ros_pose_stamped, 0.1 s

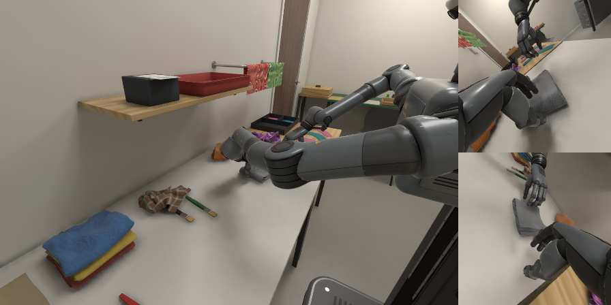R 472 -315 859, -1 -1 -100, 77 64 -1, 45, tips 17 16 124, 26 77 125, 6 78 124, -15 78 121. L 587 -79 827, -4 -26 -96, 12 96 -26, 48, tips 17 -15 124, 26 -79 124, 6 -79 125, -15 -79 121. Base. Camera 260 689 1317, 46 -77 -43, -85 -52 2
right_pose: {position: {x: 0.4717, y: -0.3148, z: 0.8591}, orientation: {x: -0.426, y: -0.905, z: 0.006, w: 0.002}}
right_gripper: {position: 0.0446}
right_thumb: {thumb_x: 0.0168, thumb_y: 0.0163, thumb_z: 0.1235}
right_index: {index_x: 0.0263, index_y: 0.0772, index_z: 0.1249}
right_middle: {middle_x: 0.0056, middle_y: 0.0777, middle_z: 0.1244}
right_ring: {ring_x: -0.0154, ring_y: 0.0779, ring_z: 0.1208}
left_pose: {position: {x: 0.5868, y: -0.0795, z: 0.8268}, orientation: {x: -0.060, y: -0.989, z: 0.133, w: 0.010}}
left_gripper: {position: 0.0477}
left_thumb: {thumb_x: 0.0168, thumb_y: -0.0149, thumb_z: 0.1237}
left_index: {index_x: 0.0265, index_y: -0.0792, index_z: 0.1244}
left_middle: {middle_x: 0.0056, middle_y: -0.0790, middle_z: 0.1248}
left_ring: {ring_x: -0.0155, ring_y: -0.0789, ring_z: 0.1208}
base: {forward: 0.0000, left: 0.0000, turn_left: 0.000}

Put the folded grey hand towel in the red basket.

right_pose: {position: {x: 0.4717, y: -0.3144, z: 0.8593}, orientation: {x: -0.426, y: -0.905, z: 0.006, w: 0.002}}
right_gripper: {position: 0.0449}
right_thumb: {thumb_x: 0.0170, thumb_y: 0.0163, thumb_z: 0.1236}
right_index: {index_x: 0.0262, index_y: 0.0777, index_z: 0.1250}
right_middle: {middle_x: 0.0056, middle_y: 0.0774, middle_z: 0.1244}
right_ring: {ring_x: -0.0157, ring_y: 0.0776, ring_z: 0.1208}
left_pose: {position: {x: 0.5872, y: -0.0831, z: 0.8148}, orientation: {x: -0.065, y: -0.989, z: 0.131, w: 0.010}}
left_gripper: {position: 0.0475}
left_thumb: {thumb_x: 0.0169, thumb_y: -0.0155, thumb_z: 0.1236}
left_index: {index_x: 0.0264, index_y: -0.0793, index_z: 0.1243}
left_ring: {ring_x: -0.0156, ring_y: -0.0789, ring_z: 0.1208}
base: {forward: 0.0002, left: 0.0000, turn_left: 0.000}
